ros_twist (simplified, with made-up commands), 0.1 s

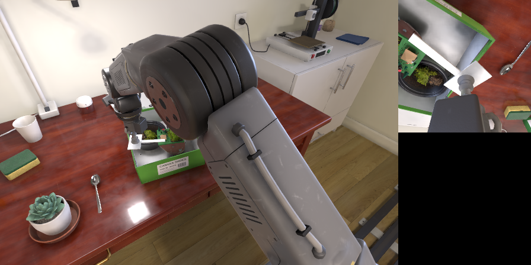R 618 66 123, 1 0 -100, -54 84 0, 0. Base. Camera 105 187 582, 63 -42 -65, -55 -83 1

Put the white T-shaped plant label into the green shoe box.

twist: {linear: {x: -0.022, y: -0.074, z: -0.064}, angular: {x: 0.00, y: 0.00, z: 0.00}}
gripper: {position: 0.000}
cmd_vel: {linear: {x: 0.000, y: 0.000}, angular: {z: 0.00}}
